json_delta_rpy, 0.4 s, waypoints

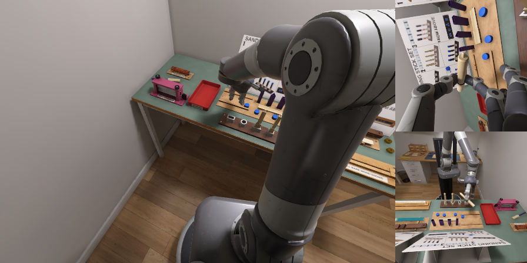R 691 10 195, 65 -39 -65, -48 45 -75, 9, tips 0 -17 175, 30 94 176, 0 15 178, -30 106 172. Base. Camera 12 167 715, 57 8 -82, 13 -99 0

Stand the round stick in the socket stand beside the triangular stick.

{"arm": {"position": {"x": -41.8, "y": -1.8, "z": 32.9}, "rotation": {"roll": -20.4, "pitch": 12.4, "yaw": 13.9}, "grip": 0.00, "thumb": {"thumb_x": 0.0, "thumb_y": 26.5, "thumb_z": -14.1}, "index": {"index_x": 0.0, "index_y": 0.1, "index_z": -0.1}, "middle": {"middle_x": 0.0, "middle_y": -41.6, "middle_z": -25.5}, "ring": {"ring_x": 0.0, "ring_y": 2.5, "ring_z": -1.7}}, "base": {"forward": -0.3, "left": 0.0, "turn_left": 0.0}}
